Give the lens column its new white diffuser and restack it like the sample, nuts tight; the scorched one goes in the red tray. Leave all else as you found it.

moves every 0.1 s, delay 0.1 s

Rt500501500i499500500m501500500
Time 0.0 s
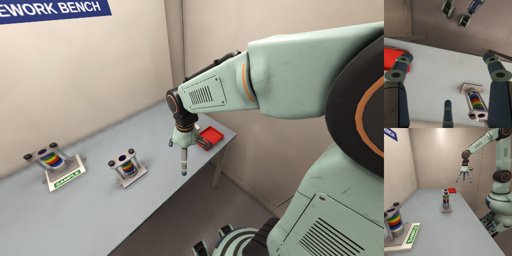C545 R496616328500600499410500457142t500418647i571541647m429541647e541511266

R499500500500502500500t500512500i490494500m510494500
R498499501500505500500
R497499501501508500500t500510499i491495499m509495499
R495499501501511500500t500507499i491495499m509495499
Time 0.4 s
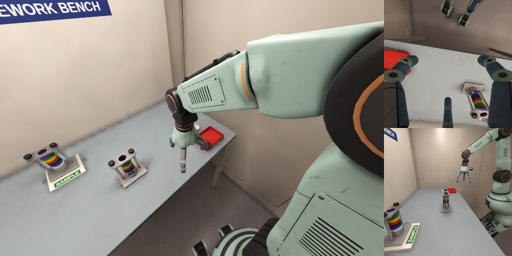C545 R496615328500600500407500463123t500430647i560535647m440535647e541511266

R494499502500514501500t500506500i490495500m510495500
R492499503500518501500t500505500i490494500m510494500
R490499503500523500500t500506500i489494500m511494500
R488498503499528500500t500507500i490494500m510494500
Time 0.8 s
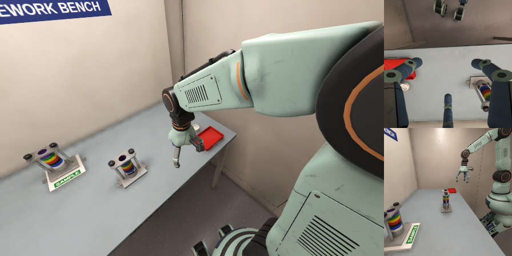C545 R493615329500600500401500485102t500437647i549529647m451529647e540511267

R486497504499532500500t500508500i490494500m510494500
R485498505500534500500t500509500i490494500m510494500
R485498505500535501500t500509500i490494500m510494500
R485497505500536501500t500509500i490494500m510494500
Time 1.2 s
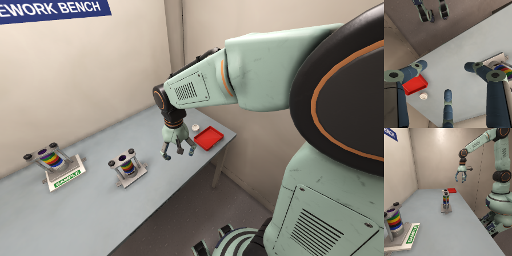C545 R486614331500600500408500539073t500449646i536521647m464521647e536512271

R485498504500536500500t500512500i490494500m510494500
R485498504500536500500t500512500i491495500m509495500
R485498505500535501500t500512500i496497500m504497500
R485498505500536501500t500512500i496498500m504498500
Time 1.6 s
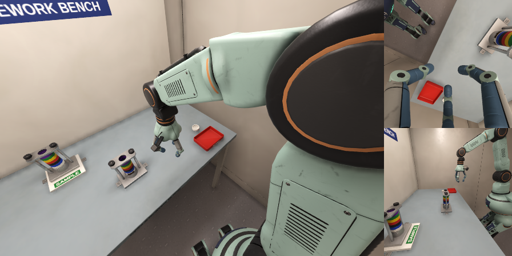C545 R480613333500600500436500577049t500462647i526515647m474515647e533513274

R485498504500536501500t500505499i493496498m507496498
R485499504500536500500t500517493i475486487m525486487
R485499505500536500500t500506499i493496498m507496498
R485499505500535501500t500515495i486492492m515492492
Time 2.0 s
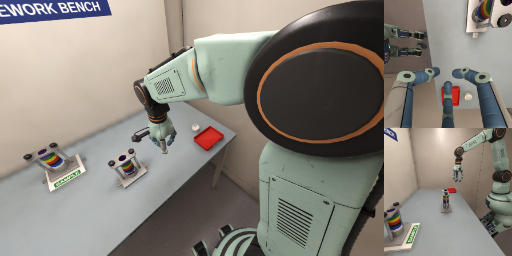C545 R473612335500600500493500600013t500479643i509506640m491505640e529515278

R485499504500535501500t500494504i514508507m486508507
R485498504500536500500i514508506m486508506
R485499505500536500500
R485500505500535501500
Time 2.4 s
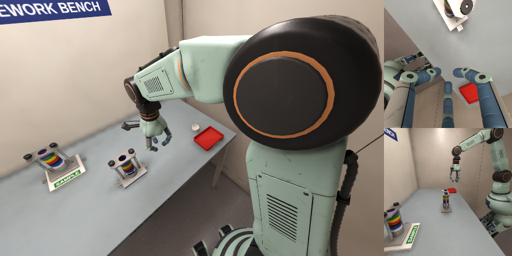C545 R466612337500600500545500589034t500474647i521512646m479512646e524517281

R486500504500534501500
R487500504500532501500
R488501503500528500500
R490501503500524500500
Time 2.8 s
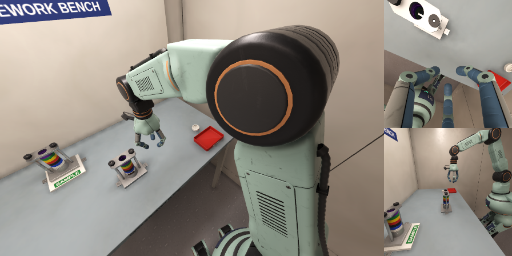C545 R461612339500600500578500563038t500473647i523514647m477514647e522519283

R491501503500521500500
R493501502500518501500
R494502502500515501500
R495503501500512500500
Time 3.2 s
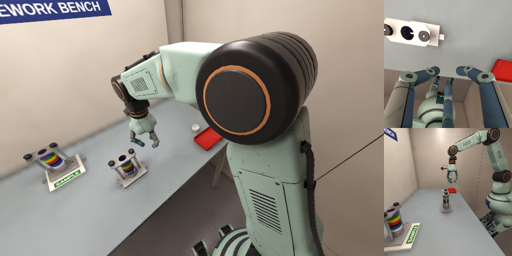C545 R457612340500600500594500534038t500473647i523514647m477514647e518521285

R496503501500509500500
R497504501500507500500
R498503501500505500500
hold
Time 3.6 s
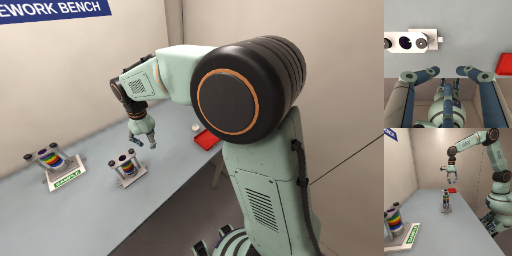C545 R455614340500600500597500523038t500473647i523514647m477514647e517522286

hold
hold
B501503500
B504509500
B509517500
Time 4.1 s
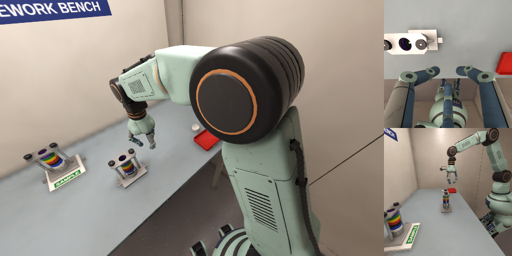C545 R455614340500600500597500523038t500473647i523514647m477514647e516522286

B512524500
B514528500
B514530501
B513528501
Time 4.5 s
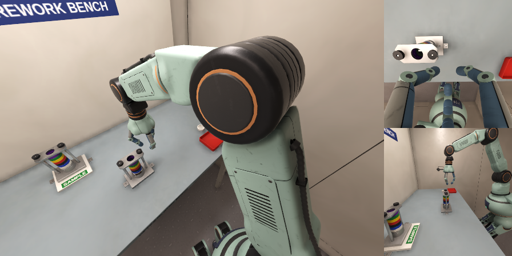C545 R455614340500600500597500523038t500473647i523514647m477514647e517522286

B510522500
R501500500 B507514500
hold
hold
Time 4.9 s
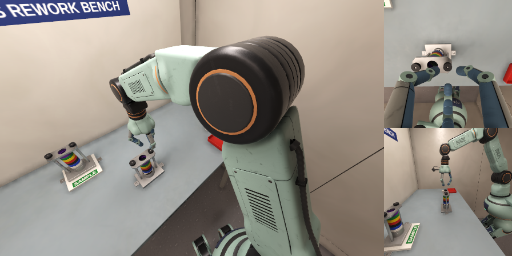C545 R456614340500600500597500523038t500473647i523514647m477514647e517522286

hold
hold
hold
hold
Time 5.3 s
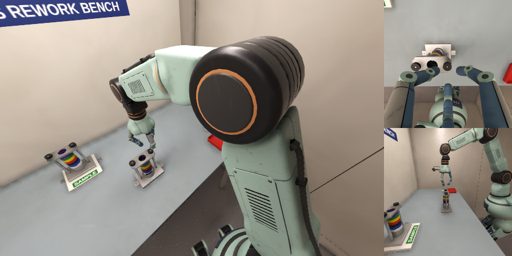C545 R455614340500600500597500523038t500473647i523514647m477514647e517522286

hold
hold
R501503500
R502508499
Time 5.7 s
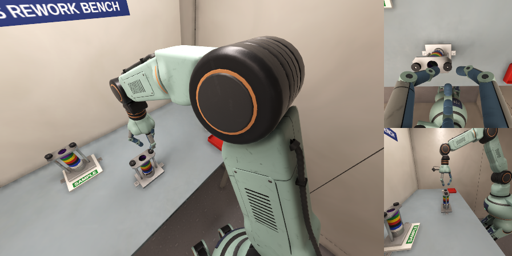C545 R456614340500600500597500523038t500473647i523514647m477514647e517522286

R504513499
R505516498
R503514499
R501510499
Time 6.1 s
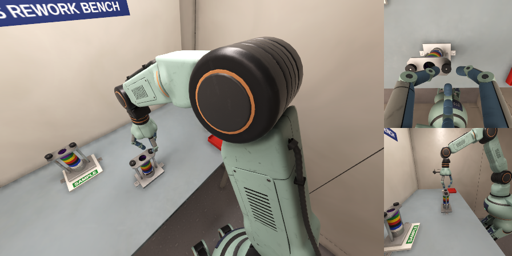C545 R457620340500600500597500523038t500473647i523514647m477514647e517522287

hold
hold
hold
R500501500
R499503500
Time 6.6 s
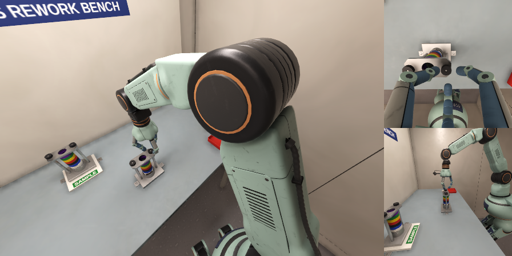C545 R457622340500600500597500523038t500473647i523514647m477514647e516522287

R498505500
R497506500
R498506500
R499505500
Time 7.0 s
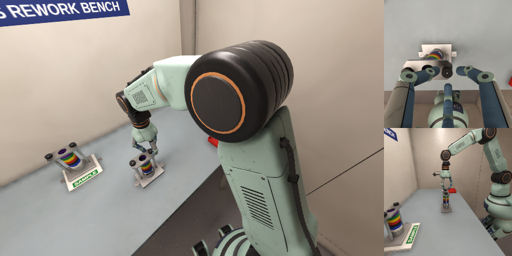C545 R456624340500600500597500523038t500473647i523514647m477514647e515523288

R500505500
R500506500
R499506500
R499506500
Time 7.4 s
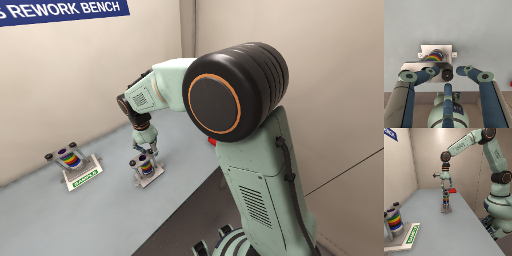C545 R456626340500600500597500523038t500473647i523514647m477514647e514524288

R500505500
R500500500
hold
R500500501
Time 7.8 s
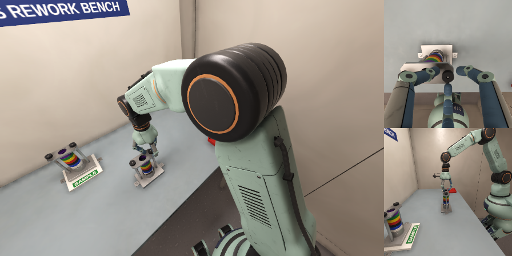C545 R456627339500600500597500523038t500473647i523514647m477514647e514524288

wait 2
R500500500
Rt500505500i496497500m505497500
hold
R500499501500499500500t500505500i495497500m501500500
Rt500505500i495498500m500500499
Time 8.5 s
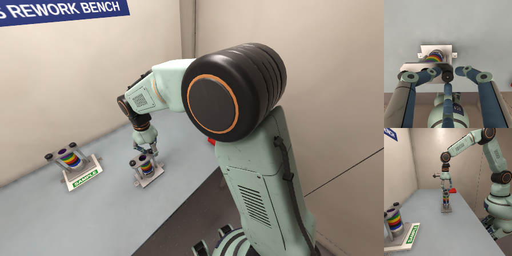C545 R456627340500600500597500523033t500477647i521512647m477513648e514524289

R500500501t500505500i495498500
R500500500500499500500t500503500i495497500
Rt500500499i495497500
R501500500500499500500t500503499i498499499m502499499
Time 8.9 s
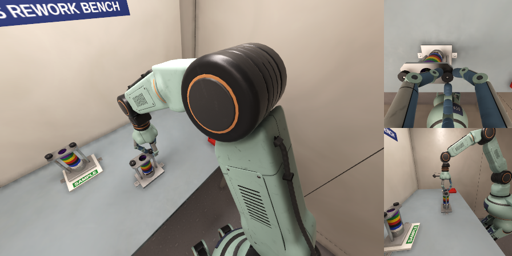C545 R456626340500600500597500525026t500480647i516509647m477513647e514524289

R501501500500491500500t500508497i492495496m508495497
R500500500500471500500t500511496i490494494m511493496
R500500499500453499500
R501500499501444499500t500511495i490492494m507496497
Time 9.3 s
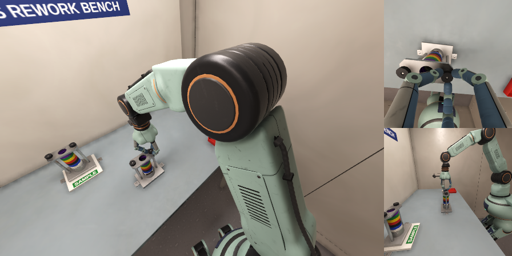C545 R456626340500600500586500551020t500481647i513509646m483509645e514524289

R502500499500443500500t500512495i489490493m509496496
R502500499500442500500t500513494i488489492m510495495
R502500500500443499500t500514494i486489491m511494495
R502500500501443499500m510494495
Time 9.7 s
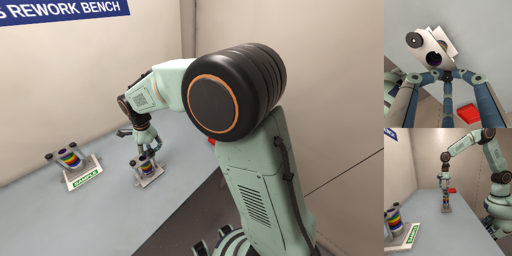C545 R456626340500600500518500598019t500482647i514509646m484509644e514524289

R502500500500444499500
R502499501500443499500i486489491
R502500501500443500500
R502500501501443500500
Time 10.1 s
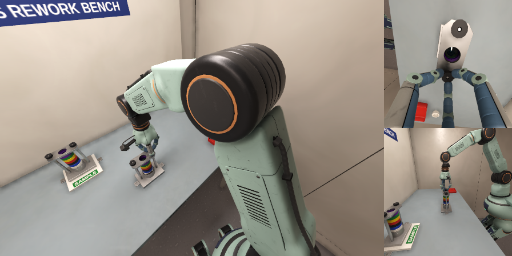C545 R456626340500600500447500585019t500482647i514509646m484509645e514524289

R502500502501443500500
R502500502501443499500
R501500502501443499500
R501500502500443499500
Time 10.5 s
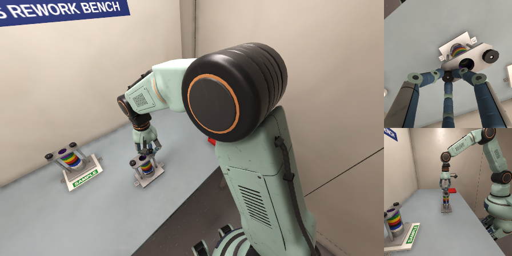C545 R456626340500600500401500516019t500483647i514509646m485510645e515524289

R501500502500443500500i485487490m509492494
R500500502501444500500
R500499502501444500500
R500499502501443500500
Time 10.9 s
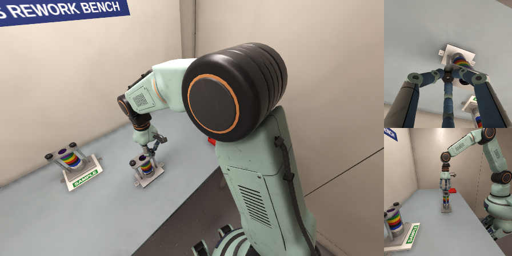C545 R456626340500600500430500429019t500483646i514509646m484510645e514524289

R500500502501443500500
R500500501501442500500
R499499501500444499500
R499499501500443499500i487487491m511493494
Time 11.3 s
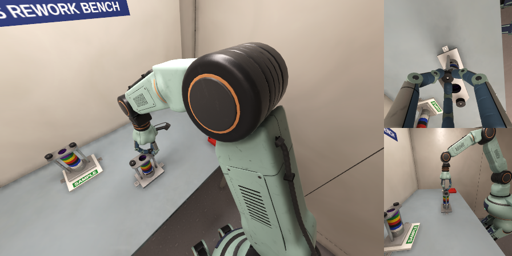C545 R456626340500600500507500400019t500483647i513509646m483509645e514524289

R499500501500450500500
R500500500501472501500
hold
R500500500500499500500t500510495i491489493m508495496
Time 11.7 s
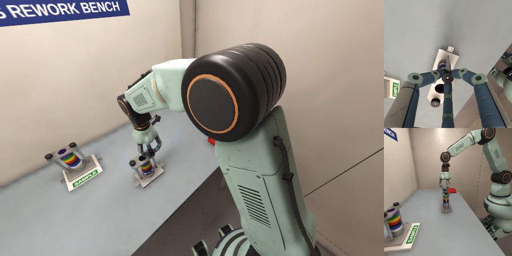C545 R456626340500600500559500419019t500483647i513509646m483510645e514524288

Rt500509496i493490495m506496497
hold
Rt500506497i495494497m504497498
R499499500500502500500t500502499i499499499m501499499
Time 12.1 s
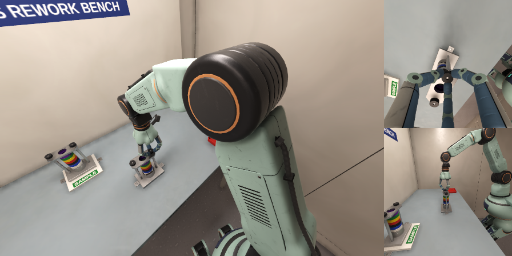C545 R456626340500600500560500420019t500482647i513508646m483510645e514524288

R499499500500510500500t500499500i501501500m499501500
R500500500500531500500t500497500i503502500m497502500
R500500500500550500500t500497500
R500500500499558500500
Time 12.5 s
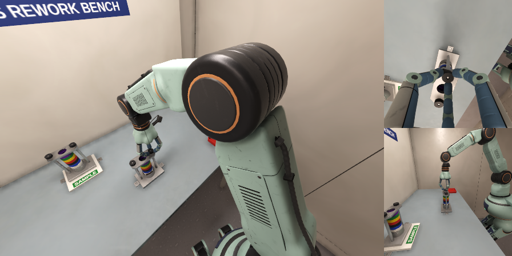C545 R456626340500600500541500409024t500481647i516510646m481511645e514524288

R500500500499560501500t500497500i503501500m500499501
R500500500500560501500t500498500m502499501
R500500500500560500500
R500500500499559500500m501500501
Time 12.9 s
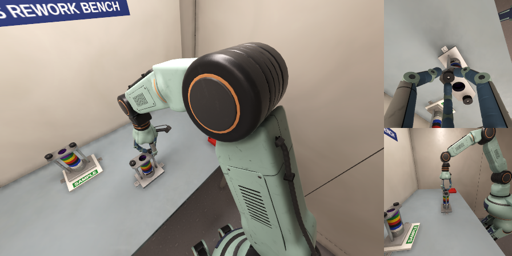C545 R456626340500600500446500416029t500477647i519511646m481511646e514524288

R500500500499560500500m499500501
R500500500500560500500i501500500
R500500500500559500500m499500500
R500500500500559501500
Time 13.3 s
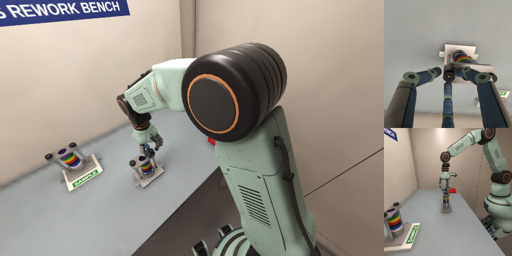C545 R456626340500600500402500479029t500477647i519511646m480511647e514524288

R500500500500560501500
R500500500499560501500
R500500500499559501500
R500500500500560500500
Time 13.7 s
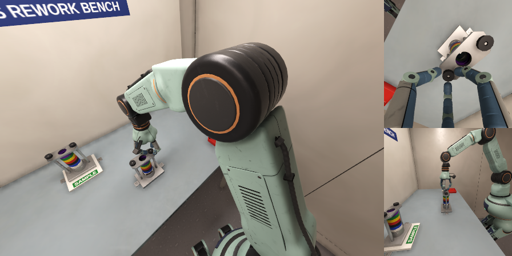C545 R456626340500600500422500563030t500477647i520511646m480511647e514524288

R500500500500560500500
R500500500499560501500
R500500500499560501500
R500500500500559500500
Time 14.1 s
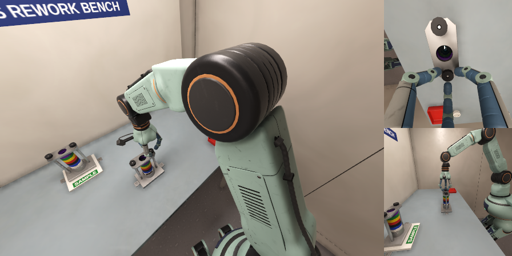C545 R456626340500600500512500599030t500477647i520511646m480511647e514524289

R500500500500560500500
R500500500500560500500
R500500500500559501500
R500500500500559501500
